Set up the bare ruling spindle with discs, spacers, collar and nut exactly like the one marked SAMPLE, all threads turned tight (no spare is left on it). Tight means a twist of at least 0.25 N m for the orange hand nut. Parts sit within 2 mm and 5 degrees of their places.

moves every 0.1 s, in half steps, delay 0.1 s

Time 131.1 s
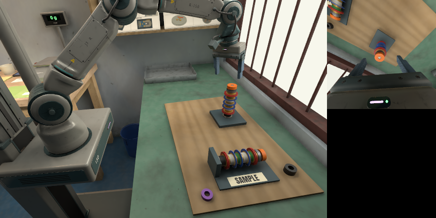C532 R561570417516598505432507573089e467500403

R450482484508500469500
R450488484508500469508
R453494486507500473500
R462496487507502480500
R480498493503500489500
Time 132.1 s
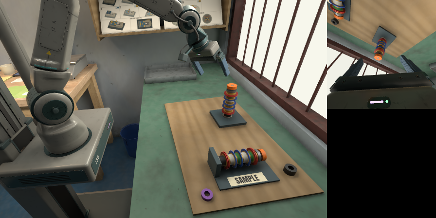C532 R546566413546588514437522574110e439478393

hold
R502500499
R502498499
hold
hold
R500500500
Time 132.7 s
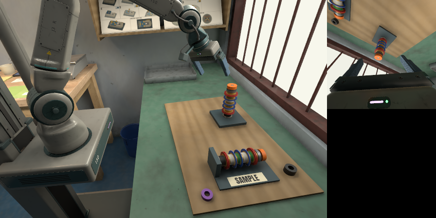C532 R546566412546588514437522574110e439478393

hold
hold
hold
hold
hold
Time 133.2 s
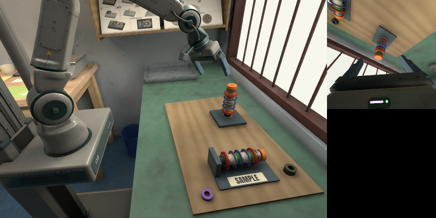C532 R546566413546588514437522574110e439478393

done
